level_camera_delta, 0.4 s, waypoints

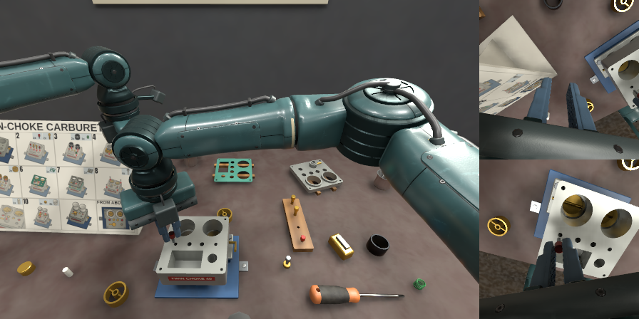R -134 369 253, -1 100 0, 86 1 50, 11. L -229 307 394, 0 100 0, 64 0 -77, 22. Base. Head 0 37. Camera 519, 0 60 80, 100 0 0

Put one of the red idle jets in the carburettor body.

R501502501500500500498
